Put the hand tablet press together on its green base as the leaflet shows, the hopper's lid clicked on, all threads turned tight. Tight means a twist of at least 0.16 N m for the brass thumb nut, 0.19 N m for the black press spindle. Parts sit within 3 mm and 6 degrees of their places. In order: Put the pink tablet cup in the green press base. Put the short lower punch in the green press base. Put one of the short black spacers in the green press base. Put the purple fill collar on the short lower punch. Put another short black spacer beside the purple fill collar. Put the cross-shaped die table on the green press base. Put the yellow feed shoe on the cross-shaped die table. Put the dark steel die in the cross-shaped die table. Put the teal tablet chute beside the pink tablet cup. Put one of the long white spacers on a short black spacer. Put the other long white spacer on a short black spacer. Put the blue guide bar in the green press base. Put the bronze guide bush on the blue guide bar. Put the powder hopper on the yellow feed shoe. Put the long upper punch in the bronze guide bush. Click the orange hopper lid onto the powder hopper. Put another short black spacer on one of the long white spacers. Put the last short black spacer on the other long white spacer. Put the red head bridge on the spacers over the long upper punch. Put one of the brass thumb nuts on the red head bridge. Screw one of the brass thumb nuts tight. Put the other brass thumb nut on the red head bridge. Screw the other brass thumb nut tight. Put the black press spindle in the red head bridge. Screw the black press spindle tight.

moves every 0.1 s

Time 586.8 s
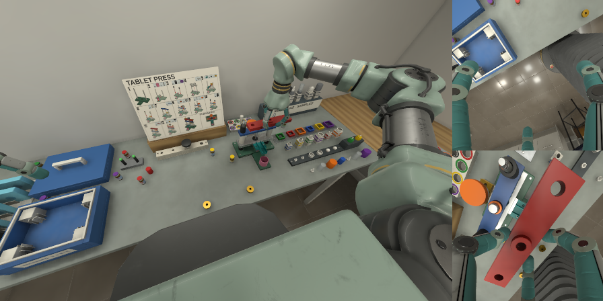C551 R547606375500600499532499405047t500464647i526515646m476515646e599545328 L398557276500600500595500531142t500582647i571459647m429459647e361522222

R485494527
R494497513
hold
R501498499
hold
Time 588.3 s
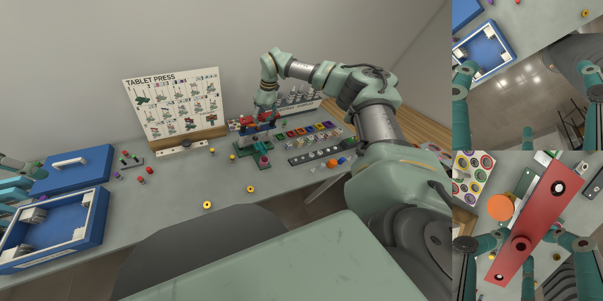C551 R541614389500600500532500405047t500464647i526515646m476515646e586549335 L399557276500600500595500531142t500582647i571459647m429459647e361522222

R500513499
R500507499
hold
hold
R500500499t500511497i499495499m502495499
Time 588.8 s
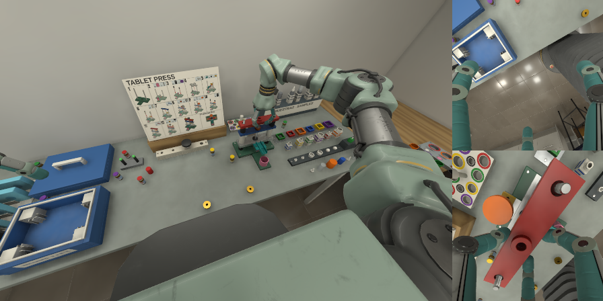C551 R541617389500600500532500405047t500464647i526515646m476515646e586552335 L399557276500600500595500531142t500582647i571459647m429459647e361522222

Rt500504499i500498500m500498500
R500499498t500499500i501500500m499500500
R501498497t500498500i502501500m498500500
R501489497t500497500i503501500m496501500
R501479497t500496500i504502500m495502500
R500468495500499500500t500492499i509504500m489505500
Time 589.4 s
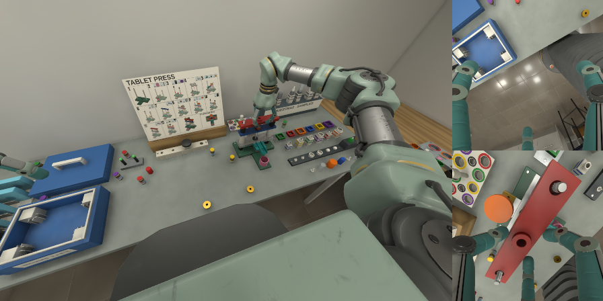C551 R541614389500600500532500405054t500460647i529517646m473517646e587550334 L398557276500600500595500531142t500582647i571459647m429459647e361522222

R499465489500497500500t500498499i505502500m493503500
R497473478500496500500i505503500m493503500
R495488466500495500500t500504500i501500500m498500500
R492507453500493500500t500502500i496498500m504498500
R491522443499491500500t500502500i498498500m502499500
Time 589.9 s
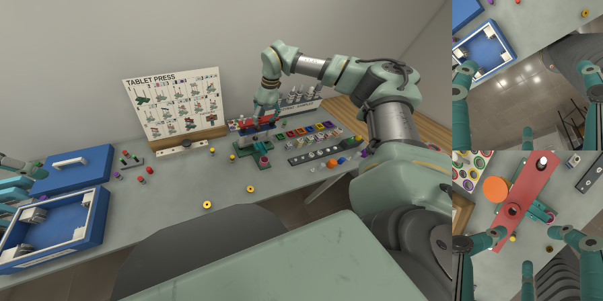C551 R539606378500600501539501408064t500459646i534520646m466520646e593545332 L399557276500600500595500531142t500582647i571459647m429459647e361522222

R490534438499489500500t500502500i498499500m502499500
R490541437499488500500t500506499i494497499m506497499e514521492
R489545438500487500500t500504500i497499500m503498500e510521494
R489547440500487500500t500504501i497498501m503498501
R490550442500488501500t500503501i498499501m502499501
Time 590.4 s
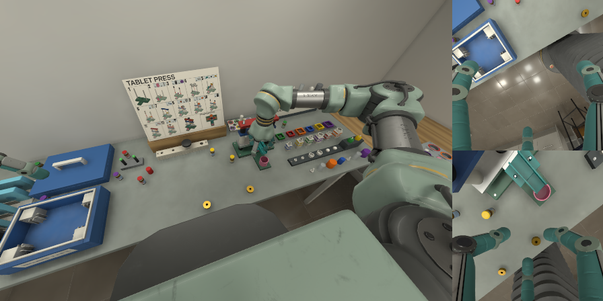C551 R533625349501600501556500417053t500464646i529517646m471517646e599555328 L398557276500600500595500531142t500582647i571459647m429459647e361522222

R490551444499489501500t500500501i500499500m500500501
R492549450499490500500t500504499i494496499m506497499
R493544458499492500500t500501500i499500500m501499500
R495534470500494500500t500505499i495498499m505497499
R497525481t500501500i502501500m498501500
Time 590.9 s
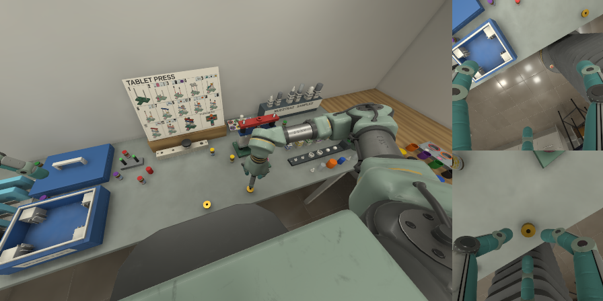C551 R529647328500600500568500426045t500468647i526515646m474515646e597569328 L398557276500600500595500531142t500582647i571459647m429459647e361522223

R499514491
hold
R501500499
hold
hold
R501507499
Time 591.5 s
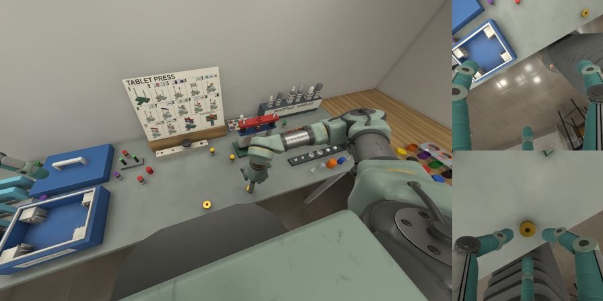C551 R529651325500600500568500427048t500469646i528516646m472516647e596571327 L398557276500600500595500531142t500582647i571459647m429459647e361522223

R501516499500499501500
R501526498
R501529497t500504500i497498500m503498500
R500527498i496498500m504498500
R500521499t500505500m504498500
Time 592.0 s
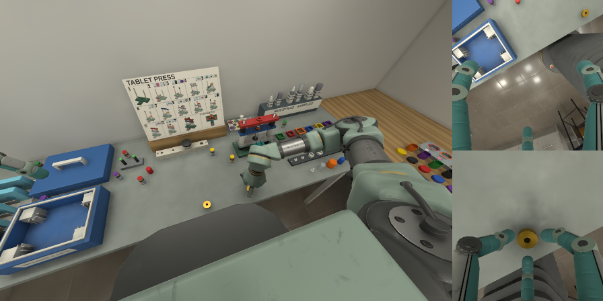C551 R529662325500600500569500427043t500471646i526515646m474515647e595578326 L398557276500600500595500531142t500582647i571459647m429459647e361522223

R500511499t500505500i496498500m504498500
Rt500505500i496498500m504497500
Rt500505500m504497500
R501499499t500505500i496498500m504497500
Rt500505500i496498500m504498500
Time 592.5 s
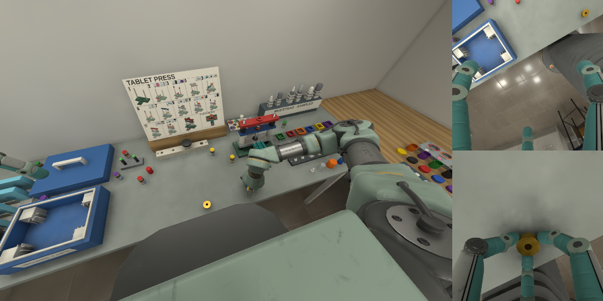C551 R529665325500600500569500427031t500478647i521512646m479512647e594580325 L398557276500600500595500531142t500582647i571459647m429459647e361522223

Rt500501500i500500501m501500500
Rt500505497i493496497m508495496
R501498499t500511494i486491492m515491492
R501490499t500515493i481488489m519488489
R501479500500499500500i482489490m518489490
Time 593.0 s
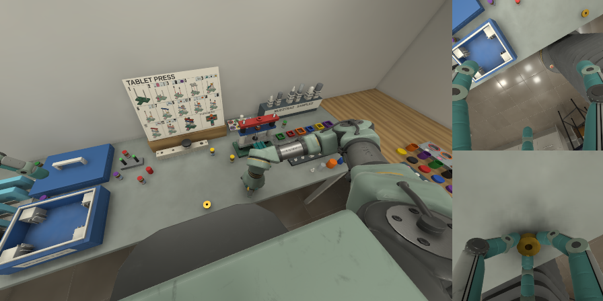C551 R529665325500600500569500427027t500480646i520511646m481511646e595579325 L398557276500600500595500531142t500582647i571459647m429459647e361522222

R501466504500493500500
R504456509500485500500m517491491
R509448520500475500500
R514444531500467500500
R518446541500461500500
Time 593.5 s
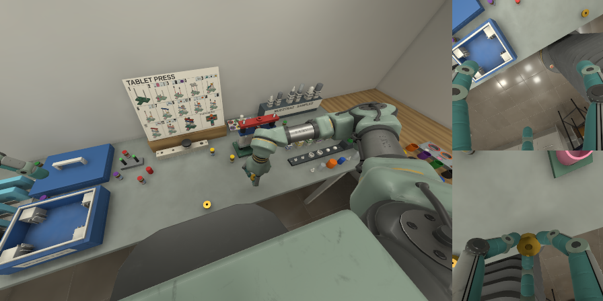C551 R532645332500600500587500450027t500480646i520511646m482511646e599564327 L398557276500600500595500531142t500582647i571459647m429459647e361522223

R520450546500458500500
R521455549500456500500
R521459550500455500500e503465499 Le500500502
R521462550500454500500
R521464551500454500500
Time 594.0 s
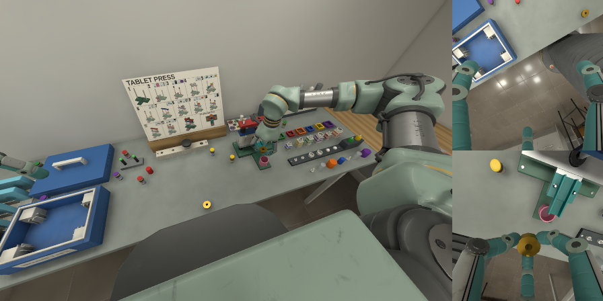C551 R541624355500600500598500518027t500480646i520511646m482511646e603547325 L398557276500600500595500531142t500582647i571459647m429459647e361522222

R522466552500454500500
R523467554500455500500
R524468557501456500500
R525469558501458500500
R524474554501464500500
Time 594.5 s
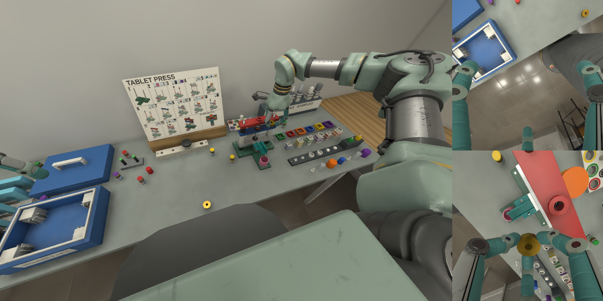C551 R552609381500600499563501578027t500480646i520511646m482511646e597537328 L398557276500600500595500531142t500582647i571459647m429459647e361522222

R520480547501471500500
R515490536501480499500
R511497524501487499500
R506500512
R503499503500497500500
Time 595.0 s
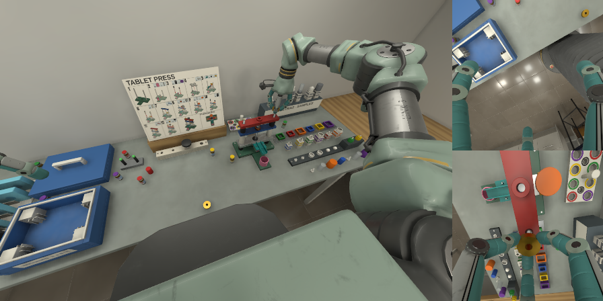C551 R559605397500600499536500593027t500480646i520511646m482511646e588536333 L399557276500600500595500531142t500582647i571459647m429459647e361522222

R501499499
R501499498501500500500
Ri481490490m517490492
hold
R500499499500500500500
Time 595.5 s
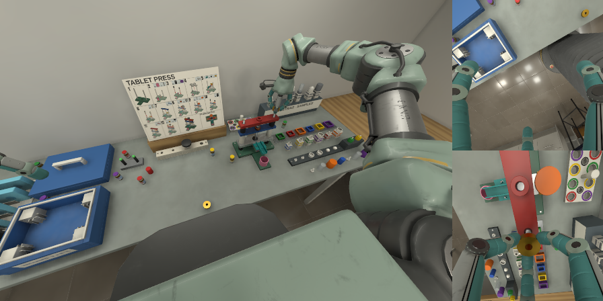C551 R559605398500600500536500593027t500480646i519511646m481510646e588536333 L398557276500600500595500531142t500582647i571459647m429459647e361522222

R500503499
R500508498
R501509498
R501508499
R501506499
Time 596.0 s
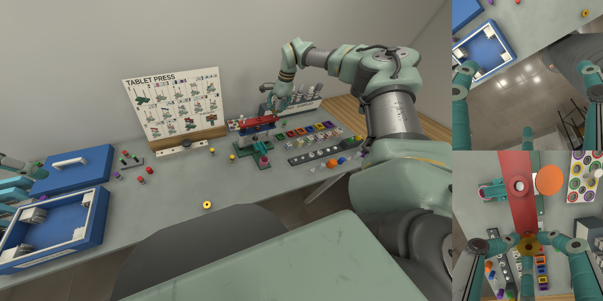C551 R559609398500600500536500593027t500480646i519511646m481510646e587538333 L399557276500600500595500531142t500582647i571459647m429459647e361522222

R500506498
hold
R500504498499500500500
hold
hold
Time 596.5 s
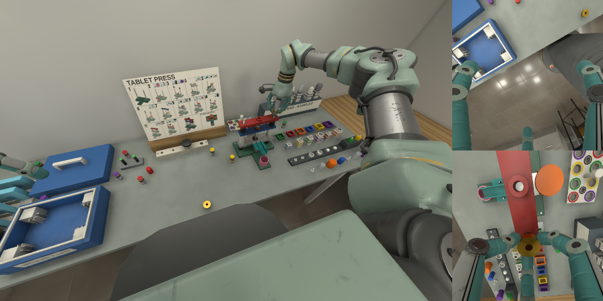C551 R559609398500600500536500593026t500481646i519512646m481511646e587539334 L398557276500600500595500531142t500582647i571459647m429459647e361522223

hold
R501501498
R502499499
R501499499
R500499499
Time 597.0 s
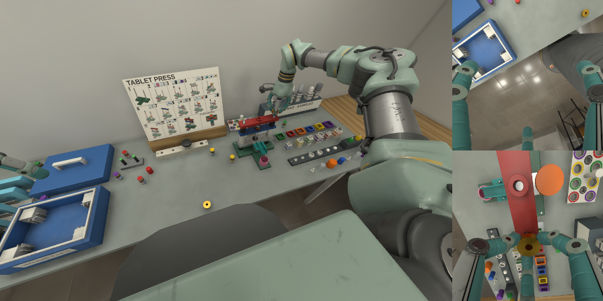C551 R559609398500600499536501593026t500480646i519512646m481510646e587539334 L398557276500600500595500531142t500582647i571459647m429459647e361522222

R499500498i482488489m518492491
R499500497
R500500497
R501500497
R502500498
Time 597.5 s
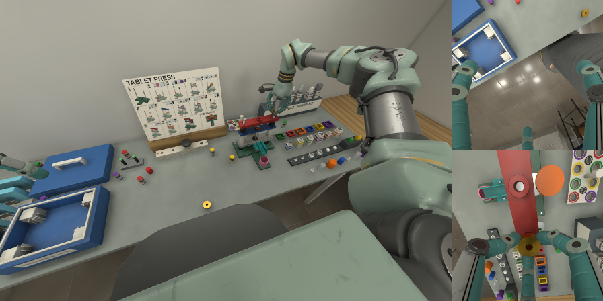C551 R559609398500600499536501593026t500481646i520511646m482511646e587539334 L398557276500600500595500531142t500582647i571459647m429459647e361522222

R502501499i481490490m516490491
R501502499
R500504499
hold
hold
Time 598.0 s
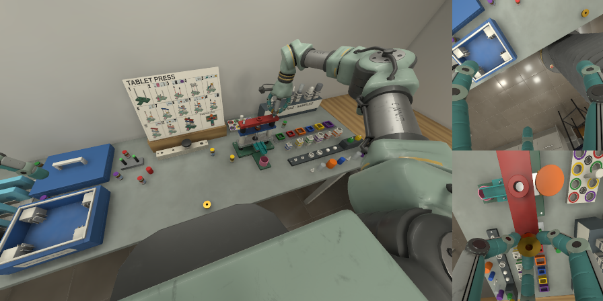C551 R559609398500600500536500593026t500481646i520511646m482511645e587539334 L398557276500600500595500531142t500582647i571459647m429459647e361522223

hold
R501499499
R501495499
R500491499t501513494i480490489m516491492
R500488499
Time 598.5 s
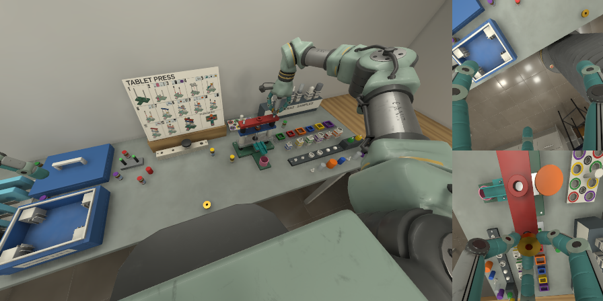C551 R559608398500600499536501593026t500480646i520511646m482511646e587538333 L398557276500600500595500531142t500582647i571459647m429459647e361522222

hold
R500494497
hold
hold
hold
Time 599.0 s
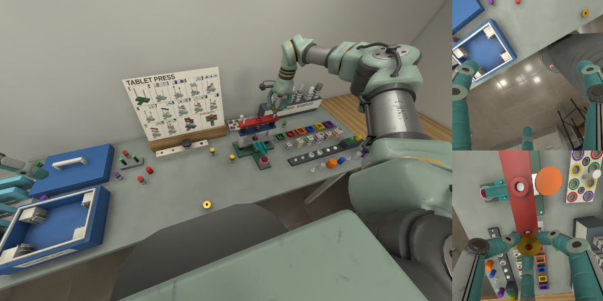C551 R559606398500600499536501593026t500480646i520511646m482511646e587537334 L399557276500600500595500531142t500582647i571459647m429459647e361522222

R501503498500500501500
R502506497
R502507497500500501500
R501506498
R500506498
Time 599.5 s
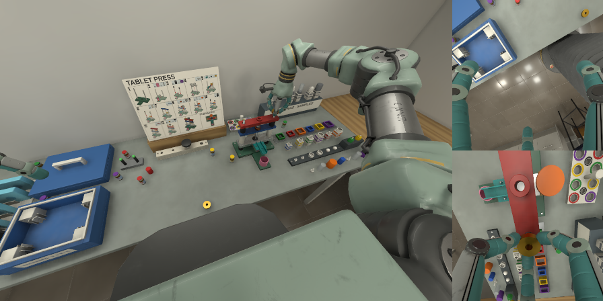C551 R559609398499600499535501593026t500480646i519511646m482511646e588539333 L399557276500600500595500531142t500582647i571459647m429459647e361522222

R500505499
R500504498
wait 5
R499498498
hold
hold
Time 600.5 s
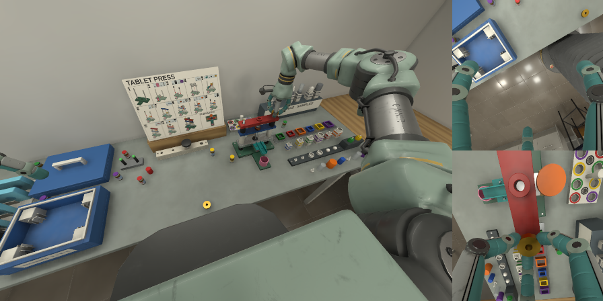C551 R559611397499600499536501593026t500480646i519512645m481511646e588540333 L398557276500600500595500531142t500582647i571459647m429459647e360522222

R499500498 L500499498
R499502498500502500500
R499503498500514500500
R499501498500528500500
R498499498500545500500t501513494i481488490
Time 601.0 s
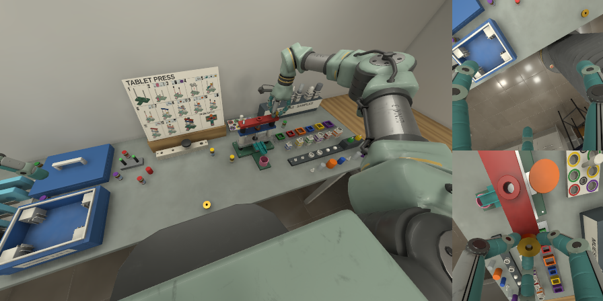C551 R559612397499600499556501583026t500481646i519512645m481511646e588540333 L398557276500600500595500531142t500582647i571459647m429459647e360522222

R498499498500556500500
R498499498500562500500
R498500498500564500500
R498500499500565500500
R498499499500565500500
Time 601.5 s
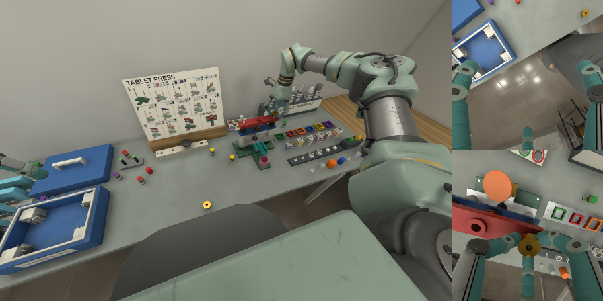C551 R559612398499600501600501498026t500481646i520512646m482512646e588542333 L398557276500600500595500531142t500582647i571459647m429459647e360522222

R498499499500565500500
R498500499500564500500
R499500499500564500500
R499499499500564500500
R499499499500565500500
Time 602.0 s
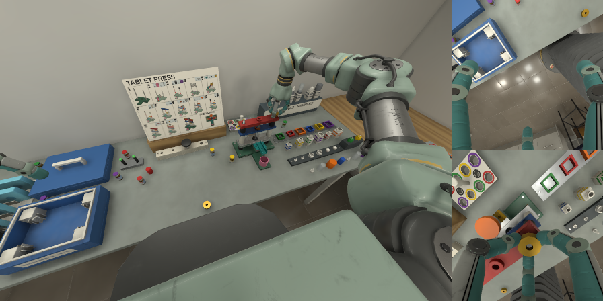C551 R559612398500600501549501413026t500481646i520511646m482512646e588543334 L398557276500600500595500531142t500582647i571459647m429459647e360522222

R500500499500565500500t501512494i480490489m515489492
R500500499500565500500
R500500499500565500500t501513494i479490489
R500499499500565500500
R500499498500564500500
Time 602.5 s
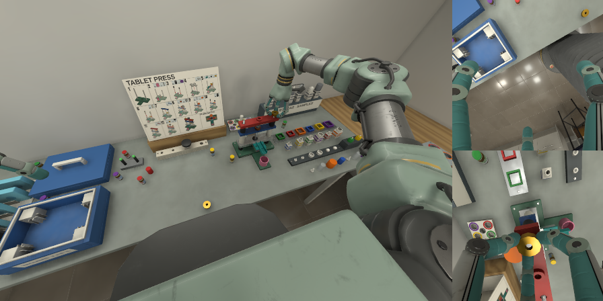C551 R559612399501600501450501414026t500480646i520511646m482511646e588545334 L398557276500600500595500531142t500582647i571459647m429459647e360522222

R500500498500564499500
R500500498500565500500t501513494
R500499497500565500500t501513494
R500499497500565500500t501514494m515491493
R500500497499564500500t501514494
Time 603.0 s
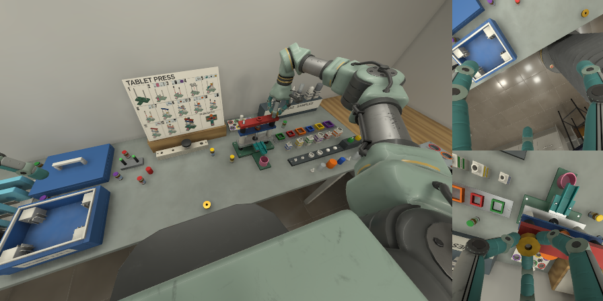C551 R560612398501600500400501500026t500480646i519511645m482510646e588547334 L398557276500600500595500531142t500582647i571459647m429459647e360522222

R500500497500564500500t501514494
R500500497500564500500t501514493
R499500496500565500500t501514494e497503500
R499500496499565500500t501514494
R499499497499562500500t501514494m516491492
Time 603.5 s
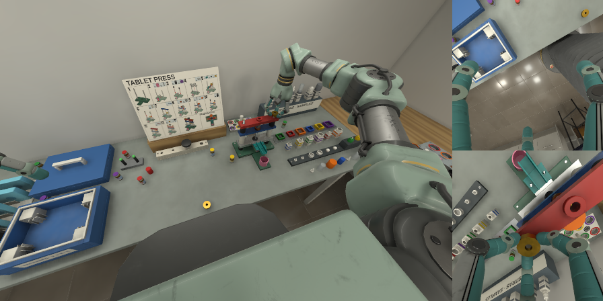C551 R560612398500600499449501586026t500480646i519511645m481510646e588549334 L398557276500600500595500531142t500582647i571459647m429459647e360523222

R499500497500551500500t501513494
R499500497500538500500t501513494
R499500497500527500500t501513494e497513501 Le500500502
R499500497500516501500t501513494
Rt501513494
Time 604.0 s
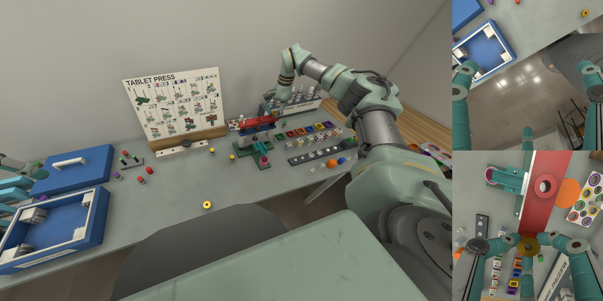C551 R560612398499600499497501600026t500480646i519512645m481510646e589553333 L398557276500600500595500531142t500582647i571459647m429459647e360523222

hold
R499499498499500500500
hold
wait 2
R499500497t501509496i486492493m512494495
R499500497500497500500t500503499i496497498m504498499
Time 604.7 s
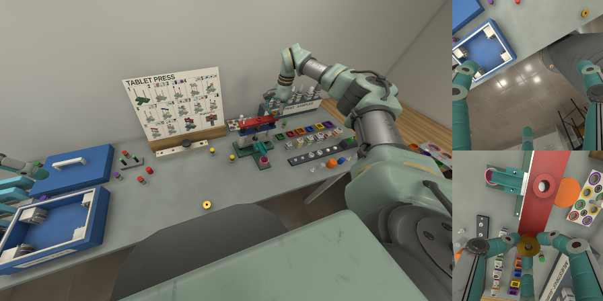C551 R560612398499600499498501600027t500480646i519512645m481510646e589553333 L398557276500600500595500531142t500582647i571459647m429459647e360523222

R498498498501485500500t500499500i501500500m499500500
R498497499502470500500t500497500i502501500m498501500
R498497499501453500500t500496500i503501500m498502500
R499498499501441500500t500496500i504502500m499503500
R500498499500435500500i502501500
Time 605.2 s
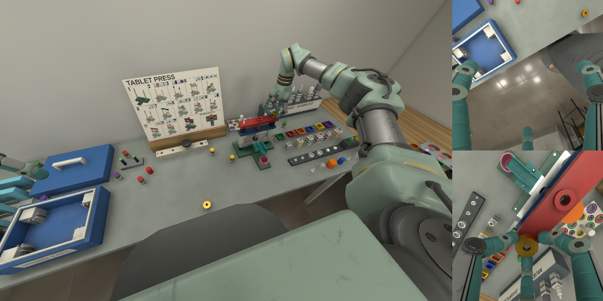C551 R559612398500600500457500590034t500476646i521513646m477512647e589551333 L398557276500600500595500531142t500582647i571459647m429459647e360523222

R501499499500434500500
R501498499500434500500
R501499499500434500500t500498500
R501498498500434500500i501500500
R500498498500434501500
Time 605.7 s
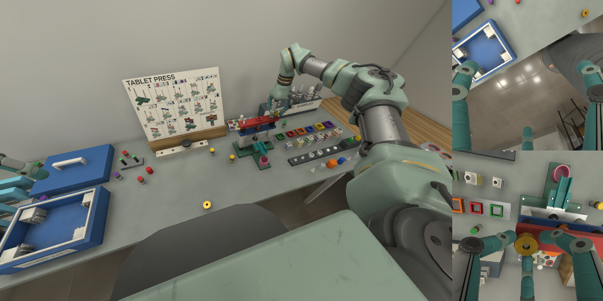C551 R559612398500600500400500495038t500473646i523514646m476513647e589548334 L399557276500600500595500531142t500582647i571459647m429459647e361523222

R500499498500434500500i501500501m499501500
R500499499500434500500i501500501
R500498499500434500500t500499501
R501498499500434500500t500499500
R501498498500434500500
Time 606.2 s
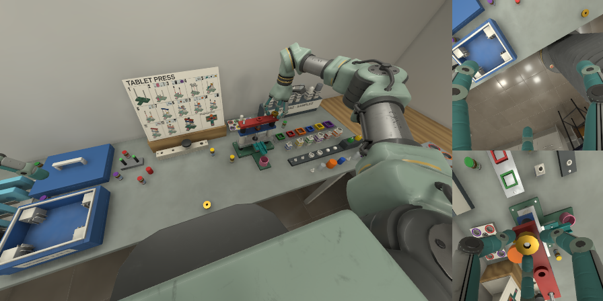C551 R559612398500600500457500410041t500472647i524514647m475514647e589546334 L399557276500600500595500531142t500582647i571459647m429459647e361523222

R500499498500434500500
R500499498500434501500
R500499499500434501500
R500498499500435500500
R500498499501435500500
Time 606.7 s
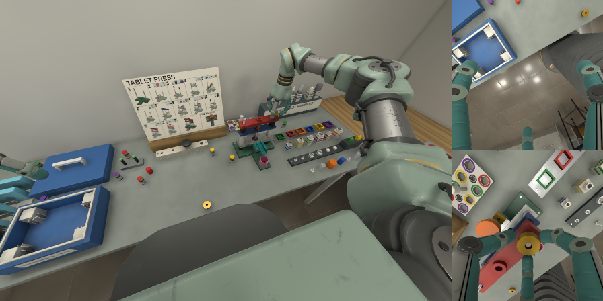C551 R559612398500600500558500418041t500472646i524514647m475514647e588544334 L399557276500600500595500531142t500582647i571459647m429459647e361523222

R500498498500434500500
R501499498500434500500
R500499498500434500500
R500499499500434501500
R500498499500434501500
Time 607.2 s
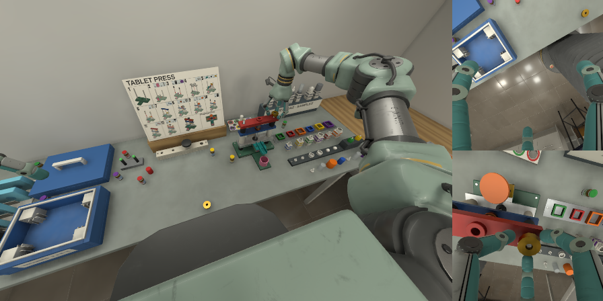C551 R559612398500600500599500511041t500472646i524514647m475514647e588542334 L399557276500600500595500531142t500582647i571459647m429459647e361523222

R501498499500434500500t500503501i496498500m504498500
R500499498500434500500t500504501i496497500m505497500
R500499498500435500500t500505500i496497500m505497500
R500498498500443500500t500506500i495497500m505497500
R500498499500457500500t500506500i495497500m501500499
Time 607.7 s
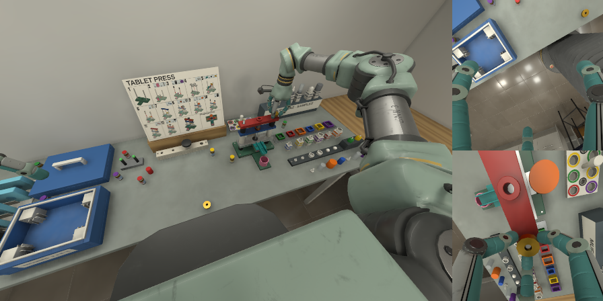C551 R559612398500600500541500591031t500477647i520512647m478512648e588541334 L398557276500600500595500531142t500582647i571459647m429459647e361523222

R500499499500487500500t500505500i500500499
R500499499500517500500t500503498i496497498m508497497
R501499499500543500500t500508496i490494495m516492494
R501499499500557500500t500511494i485492493m518489492
R501498498500564500500i485494493
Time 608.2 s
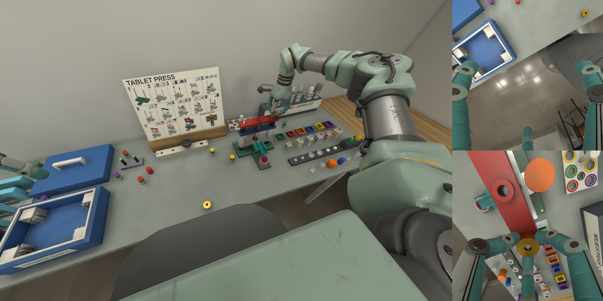C551 R559612398500600500564500577027t500480646i519509646m481512647e587541334 L398557276500600500595500531142t500582647i571459647m429459647e361523222

R500498498500566500500
R500498498500566500500t500510496i485496494m514489493
R500498497500566500500t500511495i483495492m516488491
R500498497500566500500i484496493m515488492
R500498497500566500500t500512495i482495492m517487491
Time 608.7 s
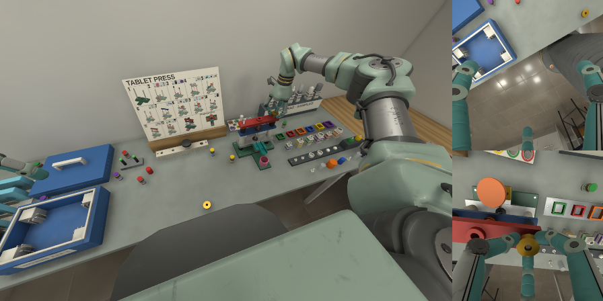C551 R559612398500600500598500481026t500480646i519509646m481512647e588543333 L399557276500600500595500531142t500582647i571459647m429459647e361523222

R499498497500566500500t500514494i480494491m518486490
R499498496500565500500t500514493i479494490m519485489
R499498496500565499500
R498498496500566500500t500515493
R498498497500566500500
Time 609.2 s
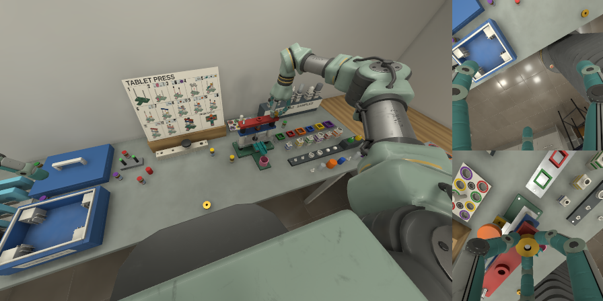C551 R560612398500600500531500405026t500480646i518509646m480511647e589545333 L399557276500600500595500531142t500582647i571459647m429459647e360523222

R498498497500566500500
R498498497500565500500
R497498497500565500500
R497498498500566500500
R497498498500566500500i479495490
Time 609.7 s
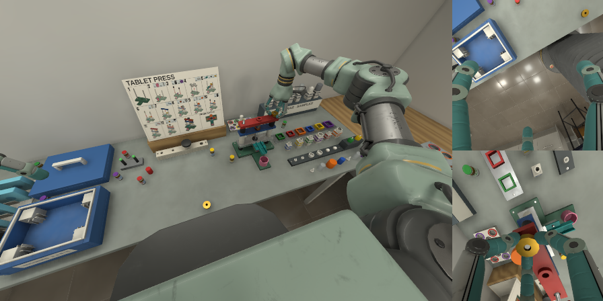C551 R560612398500600500432500427026t500480646i518509646m480510647e589547333 L398557276500600500595500531142t500582647i571459647m429459647e360523222

R497498498500566500500
R497498499500565500500
R498498499500565500500
R498498499500565500500
R498498499500566500500
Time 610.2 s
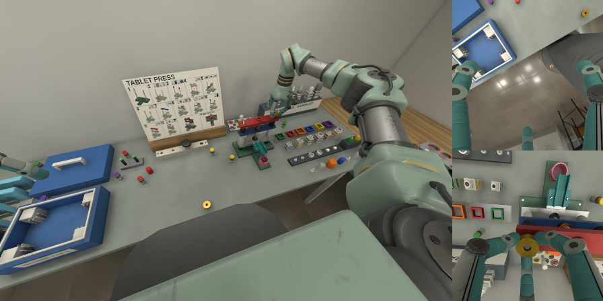C551 R559612398500600500403500524026t500480646i517509646m480510647e589550334 L398557276500600500595500531142t500582647i571459647m429459647e360523222

R498498499501566500500
R499498500501566500500
R499498500500564500500i480496491
R500498499500556500500
R500498499500545500500
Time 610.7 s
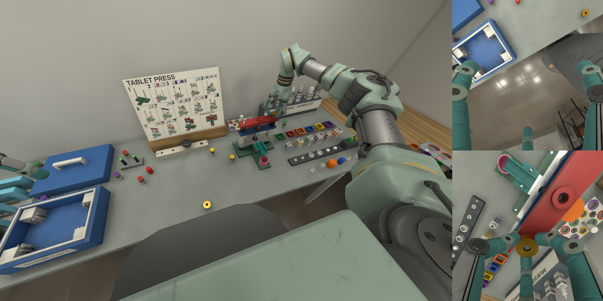C551 R559612398500600500470500595026t500480646i516510646m479509647e589553334 L398557276500600500595500531142t500582647i571459647m429459647e361523222

R500498499500527500500
Ri482494491m521488489
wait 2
R501498499
hold
Rt500508497i491497496m512494495
Rt500501500i499500500m501500500
